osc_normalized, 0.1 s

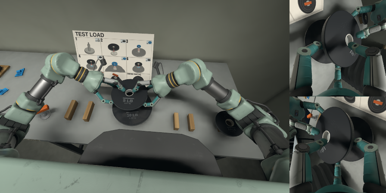R 428 49 146, 0 75 -66, 0 -66 -75, 62, tips 0 -39 146, 34 19 147, -34 19 146. L 427 158 146, 0 -75 -67, 0 -67 75, 62, tips 0 39 147, 34 -20 146, -34 -19 147. Base. Head 5 56. Camera 99 8 625, 55 4 -83, 8 -100 0

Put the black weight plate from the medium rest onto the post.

[-0.001, -0.003, -0.028, 0.000, 0.000, 0.000, 0.33, 0.000, 0.000, 0.000, 0.000, 0.000, 0.000, 0.000, 0.000, 0.000, -0.002, -0.003, -0.026, 0.000, 0.000, 0.000, 0.34, 0.000, 0.000, 0.000, 0.000, 0.000, 0.000, 0.000, 0.000, 0.000, 0.000, 0.000, 0.000, 0.000, 0.000]
